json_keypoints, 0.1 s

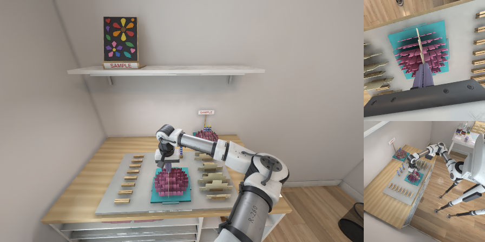R 682 48 134, 0 0 -100, 0 100 0, 0. Base. Camera 261 -3 654, 87 -3 -49, -4 -100 0
{"arm": {"points": [681.6, 48.2, 253.7, 681.9, 37.9, 133.7, 681.8, 58.3, 133.7]}, "base": [0.0, 0.0, 0.000]}

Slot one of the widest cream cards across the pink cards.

{"arm": {"points": [681.7, 48.3, 246.7, 681.9, 37.9, 126.7, 681.8, 58.2, 126.7]}, "base": [0.1, 0.1, 0.000]}
